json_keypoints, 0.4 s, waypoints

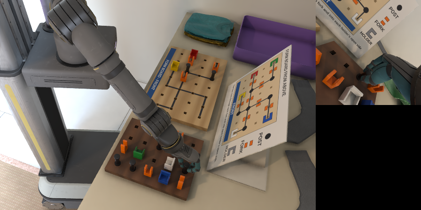R 436 -351 815, 0 0 -100, 94 -34 0, 10, tips 13 28 105, 18 50 106, 3 51 105. Base. Camera 304 -762 1573, 4 65 -76, 100 0 6
{"arm": {"points": [435.6, -350.5, 935.0, 421.9, -346.0, 814.9, 449.8, -355.9, 815.0], "thumb": [12.7, 28.4, 105.1], "index": [17.6, 50.1, 106.0], "middle": [3.5, 51.2, 105.0]}, "base": [0.0, 0.0, 0.000]}

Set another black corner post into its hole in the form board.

{"arm": {"points": [435.8, -350.3, 941.6, 423.9, -346.4, 821.6, 448.0, -355.0, 821.6], "thumb": [12.7, 28.4, 104.1], "index": [17.6, 50.1, 105.0], "middle": [3.5, 43.4, 105.5]}, "base": [-0.1, 0.0, 0.000]}
